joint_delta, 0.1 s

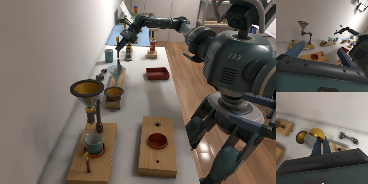R joints 85 115 -74 118 -82 53 0, 380 -511 249, 72 4 -70, 6 -100 0, 9. L joints 8 40 43 125 -56 86 -25, 331 283 344, 40 -92 -7, -91 -40 6, 110. Torso joints 373. Base. Camera 796 559 669, -39 -75 -53, -90 44 3

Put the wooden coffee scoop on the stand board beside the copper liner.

R508464593516492589577492 L500500500500500500499500 B500500500
